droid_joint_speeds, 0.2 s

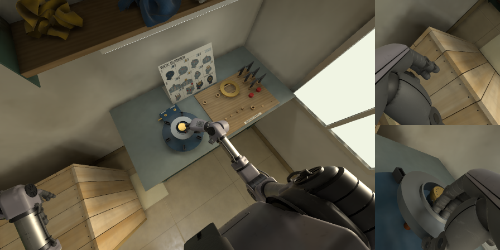R joints -9 7 99 46 -51 -54, 438 -202 106, 23 16 -96, 73 62 27, 30, tips 16 23 124, 22 68 125, 5 68 126, -12 43 55, -28 40 51. L joints 12 37 99 23 -105 0, 410 524 292, -54 21 -81, -84 -13 52, 96, tips 15 12 123, 26 -105 124, 5 -106 125, -16 -106 122, -40 -102 103. Torso joints 786. Base. Camera 208 -29 943, 31 -19 -93, -53 -85 0

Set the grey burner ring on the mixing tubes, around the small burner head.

[0.00, 0.00, -0.01, 0.00, 0.01, -0.01, 0.83, -0.003, -0.041, 0.008, 0.001, 0.029, 0.009, 0.000, 0.022, 0.012, 0.000, 0.000, 0.000, 0.000, 0.000, 0.000, 0.00, 0.00, 0.00, 0.00, 0.00, 0.00, 0.00, 0.000, 0.000, 0.000, 0.000, 0.000, 0.000, 0.000, 0.000, 0.000, 0.000, 0.000, 0.000, 0.000, 0.000, 0.000, 0.000, 0.000, 0.000, 0.00]
